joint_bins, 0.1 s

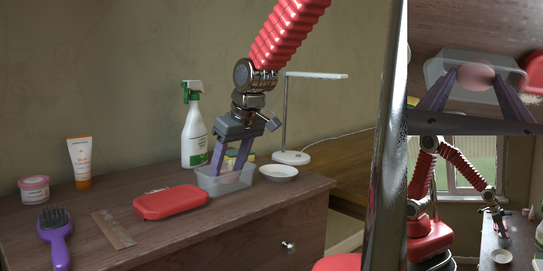R joints -41 17 120 4 22 -7, 439 367 43, 25 25 -93, -70 71 0, 69. Camera -411 302 349, 96 14 -23, 14 -99 -1

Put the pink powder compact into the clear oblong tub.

128 130 128 129 126 127 163
